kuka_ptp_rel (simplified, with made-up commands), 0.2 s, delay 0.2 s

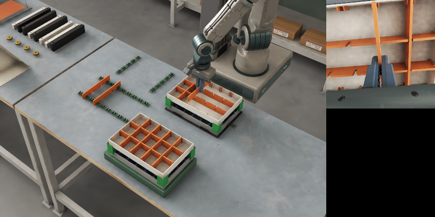R joints 43 17 -65 136 25 39 -36, -7 -319 116, 0 0 -100, -100 1 0, 3. Torso joints 530. Base. Camera 723 -1505 1345, -44 57 -70, 79 61 0

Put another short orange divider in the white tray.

PTP_REL {A1 2.53, A2 1.48, A3 2.58, A4 0.40, A5 2.47, A6 -1.34, A7 -2.16}
GRIP(0.2)
